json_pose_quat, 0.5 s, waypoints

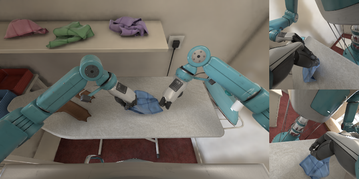R 355 -143 1000, 0 -1 -100, -63 77 0, 0, tips 13 45 121, 23 53 126, 2 51 125. L 347 34 999, -1 0 -100, 18 98 0, 0, tips 12 -43 125, 21 -45 124, 5 -52 125. Base. Head 0 54. Camera 110 0 1457, 58 0 -81, 0 -100 0
{"right": {"position": [0.355, -0.143, 1.000], "rotation": [0.002, 0.337, -0.942, 0.002], "gripper": 0.000, "thumb": [0.013, 0.045, 0.121], "index": [0.023, 0.053, 0.126], "middle": [0.002, 0.051, 0.125]}, "left": {"position": [0.347, 0.034, 0.999], "rotation": [0.003, -0.092, -0.996, -0.002], "gripper": 0.000, "thumb": [0.012, -0.043, 0.125], "index": [0.021, -0.045, 0.124], "middle": [0.005, -0.052, 0.125]}, "base": [0.000, 0.000, 0.000], "head": [-0.001, 0.950]}

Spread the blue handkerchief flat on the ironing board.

{"right": {"position": [0.363, -0.141, 0.987], "rotation": [0.002, 0.352, -0.936, 0.002], "gripper": 0.031, "thumb": [0.012, 0.022, 0.122], "index": [0.023, 0.070, 0.127], "middle": [0.003, 0.070, 0.127]}, "left": {"thumb": [0.019, -0.075, 0.108], "index": [0.018, -0.028, 0.115], "middle": [0.005, -0.042, 0.120]}}
